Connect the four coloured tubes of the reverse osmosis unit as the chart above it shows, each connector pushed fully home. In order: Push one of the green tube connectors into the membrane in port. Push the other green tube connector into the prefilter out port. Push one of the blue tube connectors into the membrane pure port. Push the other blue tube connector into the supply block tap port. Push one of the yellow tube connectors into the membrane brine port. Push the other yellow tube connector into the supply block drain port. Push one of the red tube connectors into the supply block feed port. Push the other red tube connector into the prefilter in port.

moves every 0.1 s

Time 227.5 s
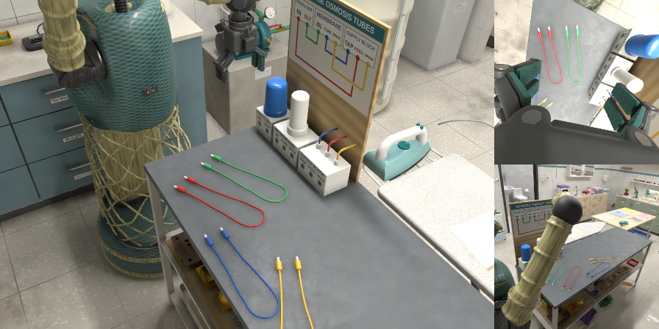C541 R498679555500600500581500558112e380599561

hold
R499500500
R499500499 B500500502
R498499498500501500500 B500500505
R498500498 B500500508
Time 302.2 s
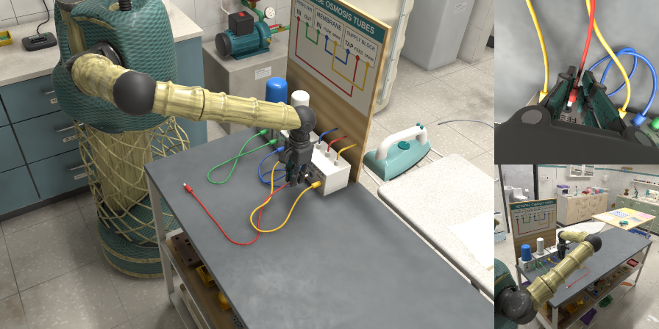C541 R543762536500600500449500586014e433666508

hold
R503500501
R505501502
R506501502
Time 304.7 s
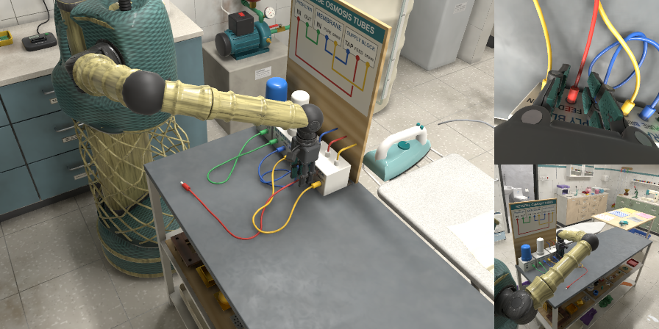C541 R548763538500600500449500586034e438667511

R500497501500500500506
R500493500
R498488499500499500500
R495483499500496500500
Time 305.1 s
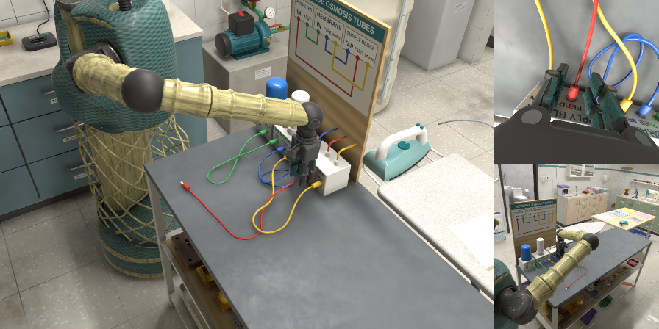C541 R548760538500600500448500586040e437665511

R490478498500492500500e486492495
R484476498500489500500e481492492
R476477497500485500500e475491489
R470477497500481500500e469490487
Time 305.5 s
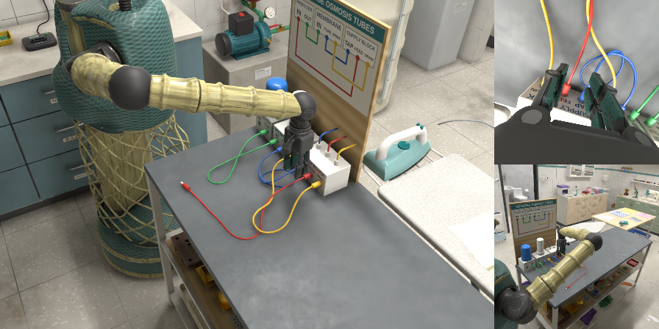C541 R541751537500600500435500576040e429661507

R463479497500477500500e464492485
R456483497500474501500e459496482
R451488496500472501500e455500481
R447494496500470501500e451504480
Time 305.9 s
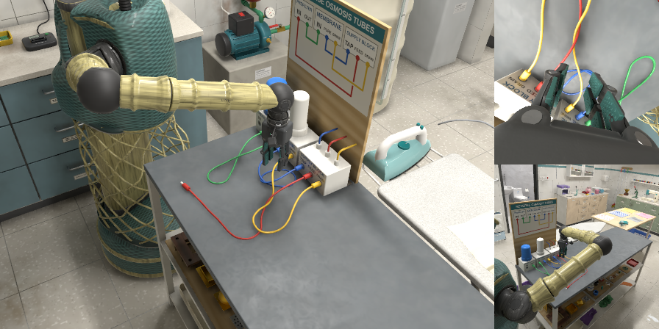C541 R526744536500600500414501551040e411659500

R444498497500470501500e449506481
R443499497501470501500e448509482
R444501497501470501500e447512484
R444503497501471501500e447515486
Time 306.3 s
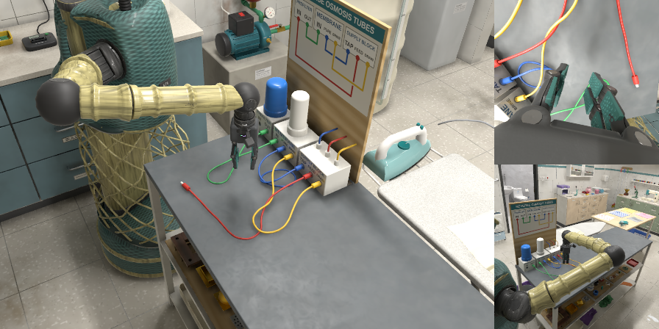C541 R499743534501600500400501503040e388663492

R445505497500471501500e447516488
R447508498500471501500e451518491
R451511498500473501500e453520493
R455514498501476501500
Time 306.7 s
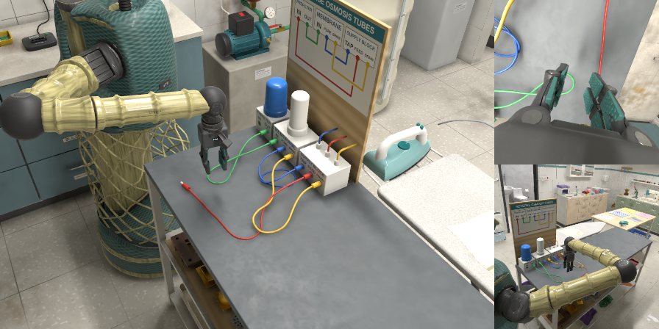C541 R476746533501600500408501461040e365671487

R461515498500479501500
R467516498500483501500
R475515499500487501500
R481514500500491501500
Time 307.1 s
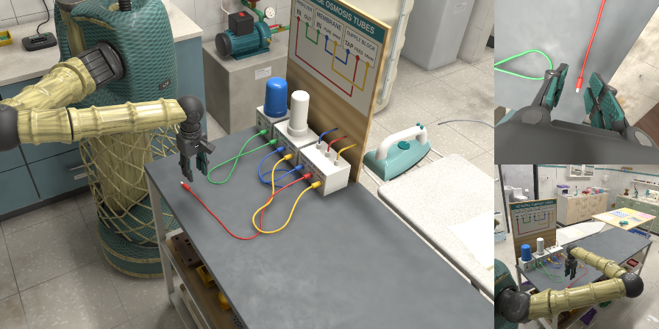C541 R462752531501600500420501440040e351678486

R487511500500494501500
R492507500
R497504500
hold
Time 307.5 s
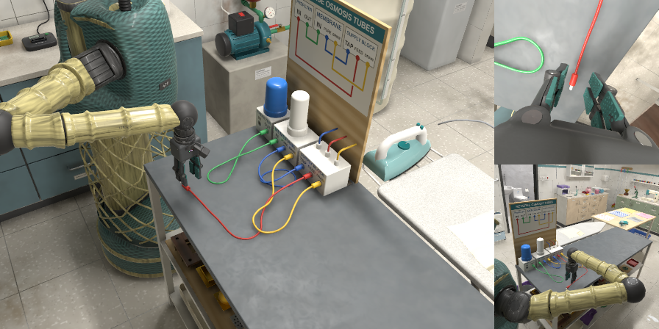C541 R457756531500600500425500434040e347681486

hold
hold
R500505501500500500490
R500511501
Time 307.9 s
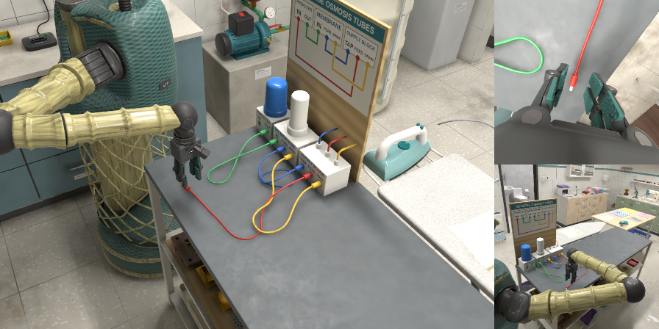C541 R457758531500600500424500434035e347681486

R500517501e502509497
R500520501500499500500
R500522501
R500521501
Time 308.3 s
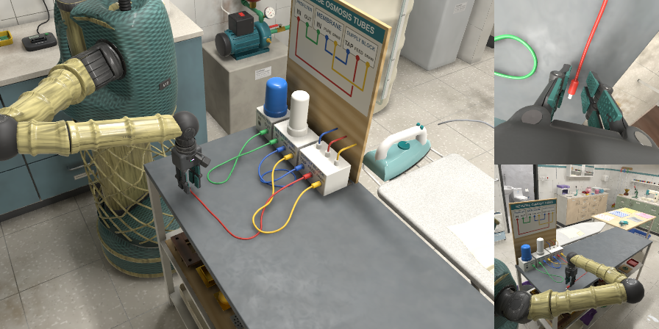C541 R457767531500600500425500434030e349684485

R500517500
R500512500
hold
R500501501
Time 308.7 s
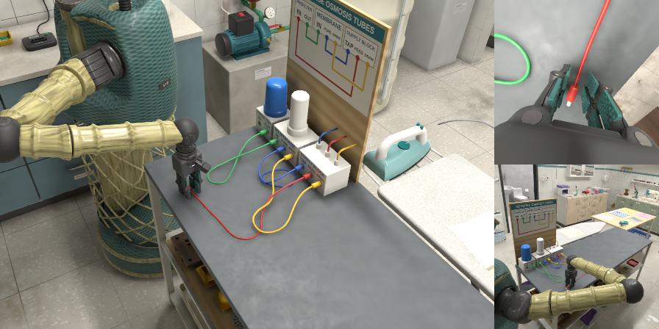C541 R457771531500600500425500434030e350686485

hold
R500500501500500500470
hold
hold
hold
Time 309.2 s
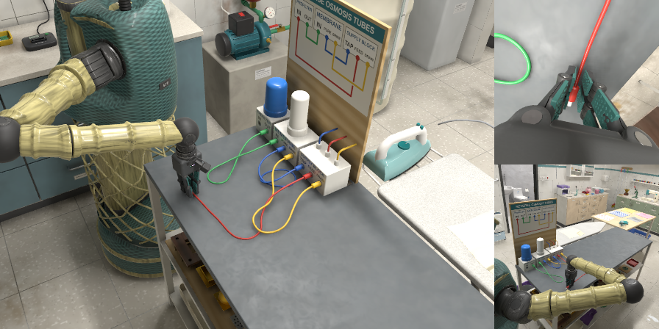C541 R457771531500600500425500434014e350686485

hold
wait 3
R501495501
R502490502500502500500
R502483504500505500500
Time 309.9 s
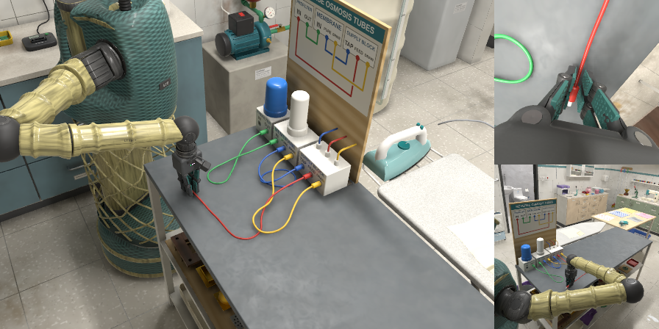C541 R458769532500600500424500435014e350685485

R503477506500508500500e499494501
R505470509500513499500
R508466514501517499500
R512464520501520499500
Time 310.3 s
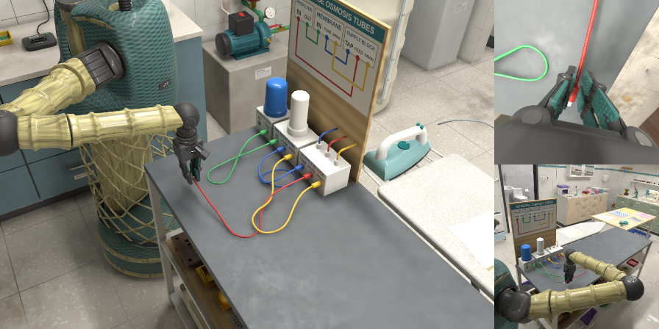C541 R460757535502600501414502450014e351680486

R515463526501524498500
R518467532501529498500e522475504
R520471537501532497500e531473507
R523479542500532497500e539468509
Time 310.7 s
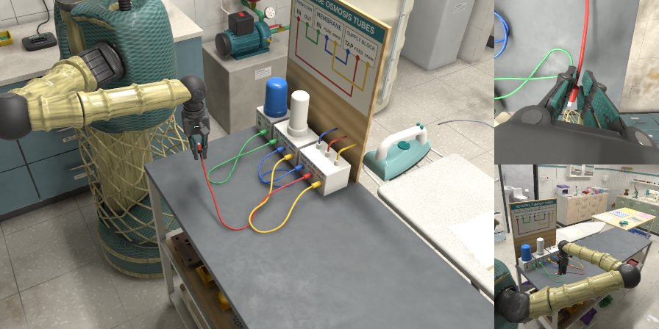C541 R467743549505600500401505489014e361668488

R526485546500532497500e547465513
R528492550500533497500e554464517
R529497552500533497500e559464522
R528503551499533497500e563466527
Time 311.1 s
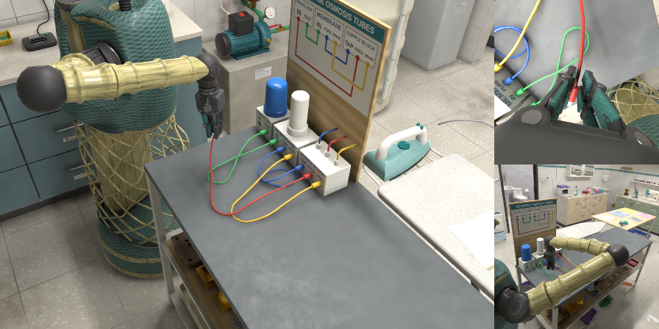C541 R477739567508600496405509531014e385652496

R528508550499532497500e565468532
R526515547499528497500e564475534
R525520544499525497500e563482535
R523525539499521498500e559491533
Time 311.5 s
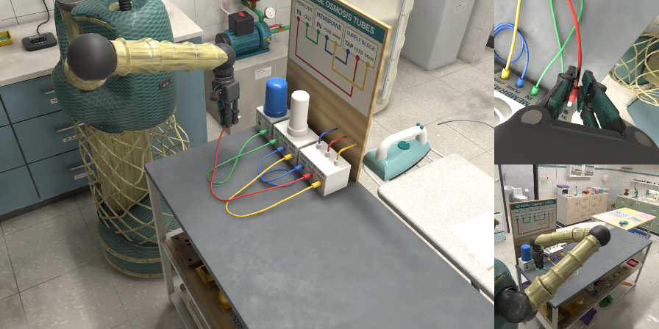C541 R489745590509599490432514572014e413641511

R522527535499517498500e555497531
R519527528500512499500e546503526
R515527522500509499500e538506521
R512524515e528509514
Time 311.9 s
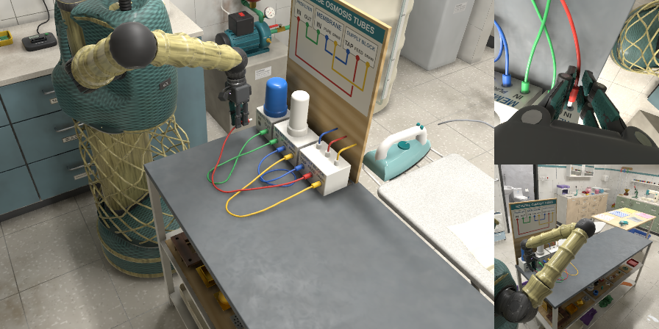C541 R497756603508599487449515584014e434641524

R509519511e521509509
R507512507
R505507504
R503503502
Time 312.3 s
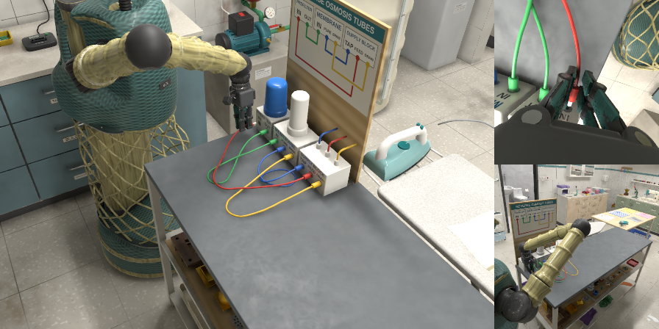C541 R500762606508599487449515585014e441644527

hold
hold
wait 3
R500501500
hold
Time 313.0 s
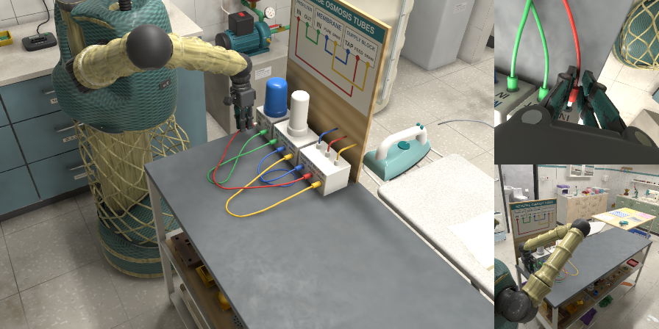C541 R501763606508599487449516585014e441644527

R500500500
hold
hold
R502501500
R505502501
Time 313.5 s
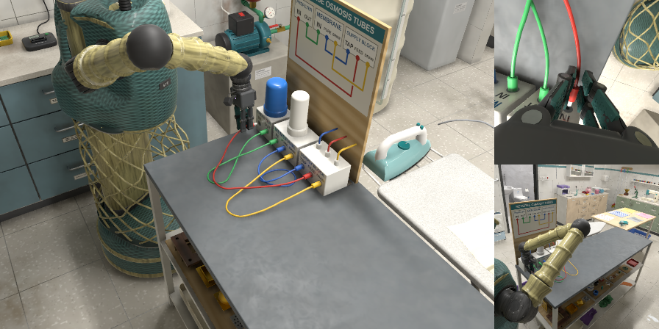C541 R501763606508599487449516585014e441644527

R505502502
R504501503
R504500503
R505499503
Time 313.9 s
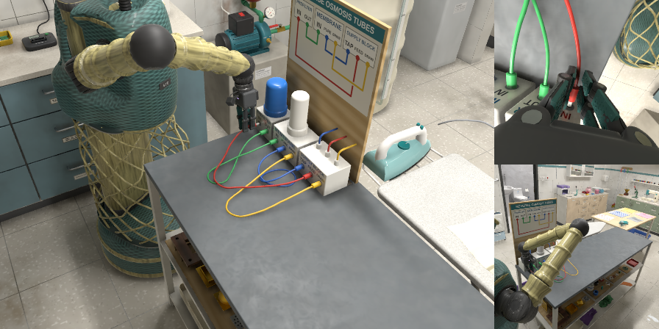C541 R503763607508599487449516585014e443644528

R506499504
R506500504e505503503
R508500505e506504503
R509500506e507503504
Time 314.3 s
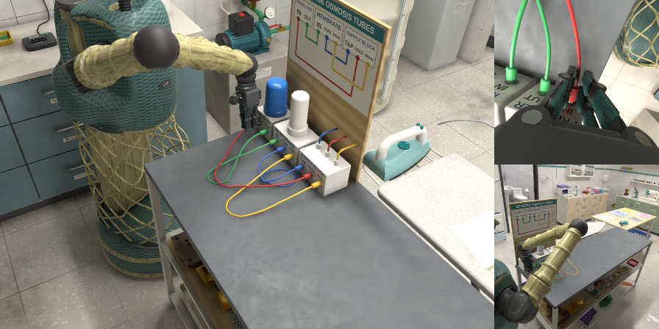C541 R506763609508599487449516585014e445645530

R508500505
R508500505
hold
hold
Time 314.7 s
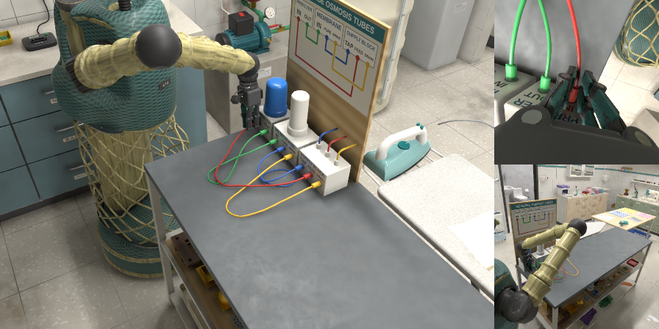C541 R507763609507599486449516585014e446645531

R501500501
R499500499
R498500499
hold
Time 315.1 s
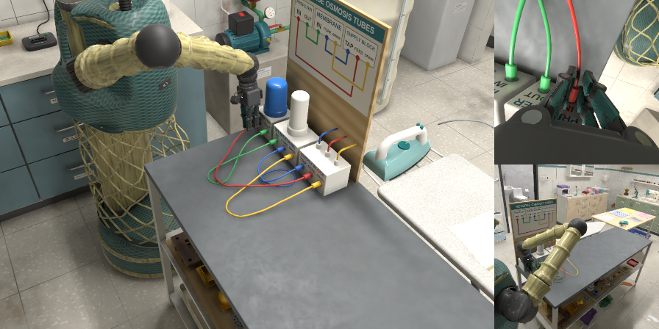C541 R507763609508599487449516585014e446645530

hold
R498500499500500500520
hold
hold
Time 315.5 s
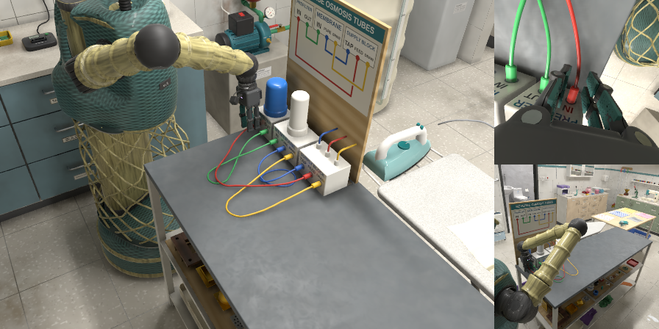C541 R506763609509599487449516585034e445645530

R500499500
R500497501500500500526
R499492500
R496485498500500501500e491495496
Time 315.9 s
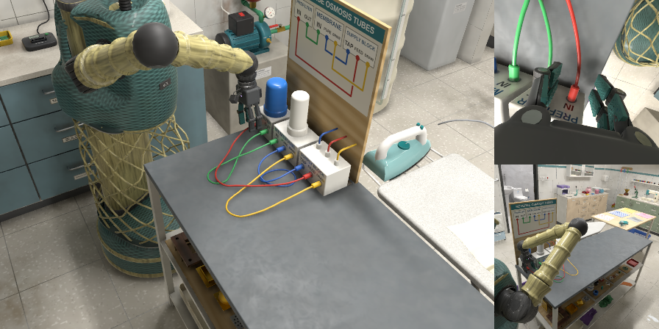C541 R506761609508599487449516585060e444644530

R493478496501500501500e485494492
R489473494502500501500e477491487
R483468490503500502500e468490483
R478464488504500503500e462491480
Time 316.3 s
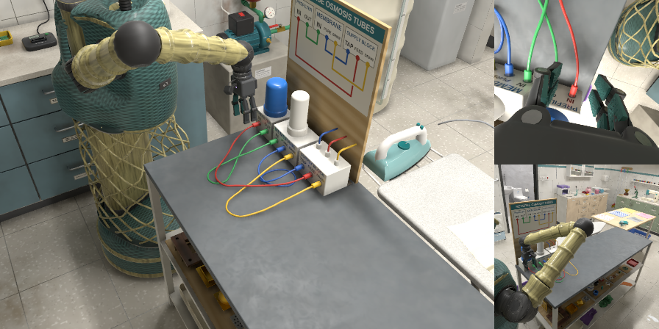C541 R500748605506599490449512585060e434640524

R475462485504500503500e457492478
R473463484504500503500e456494477
R473467485504500503500e458498478
R476474487504500503500
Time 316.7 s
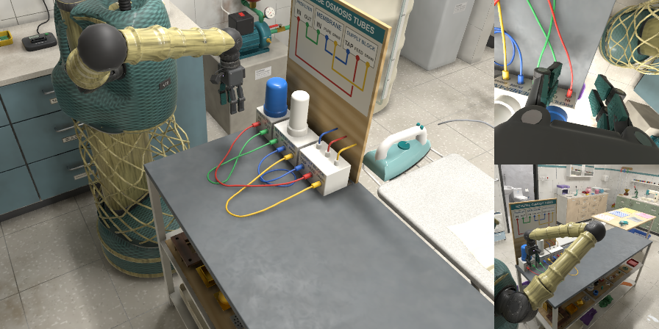C541 R489733599503600496449505586060e416638515

R479482488503500503500
R484489491503500503500
R490493495
R495496497
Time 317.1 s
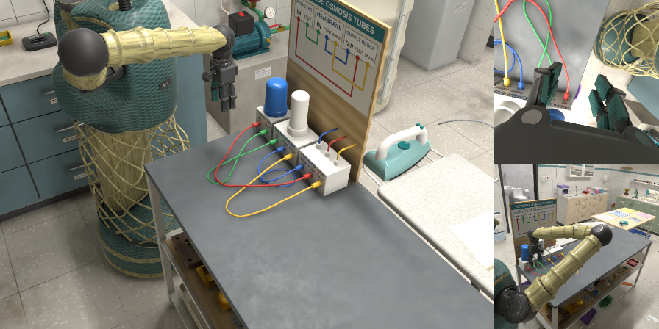C541 R483729595501600500449500586060e405638510

hold
hold
hold
hold
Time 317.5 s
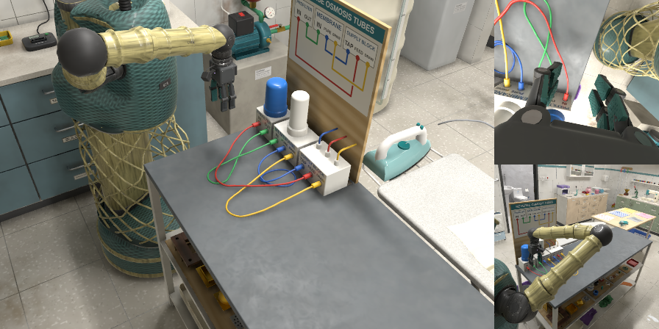C541 R482729595500600500449500586060e404638510

hold
hold
hold
hold
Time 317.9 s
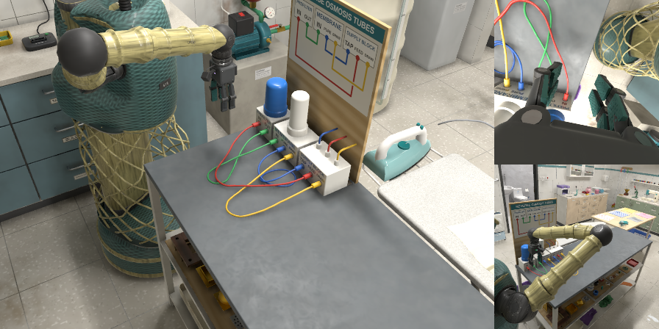C541 R482729595500600500449500586060e405638510

done
